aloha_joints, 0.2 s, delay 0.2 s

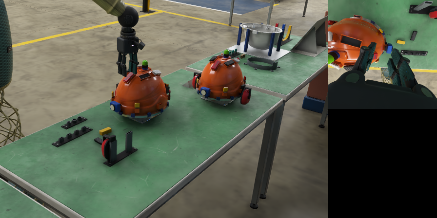R joints 144 9 7 93 -13 -52 58, 802 -242 270, 0 1 -100, -76 -65 -1, 43. Torso joints 586. Base. Camera 949 -1878 875, 1 90 -43, 100 1 5
[2.511, 0.153, 0.115, 1.622, -0.233, -0.907, 1.011, 0.38, 0.586, 0.000, 0.000, 0.000]

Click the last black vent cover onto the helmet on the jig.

[2.473, 0.253, 0.039, 1.743, -0.324, -0.751, 0.908, 0.38, 0.586, 0.000, 0.000, 0.000]
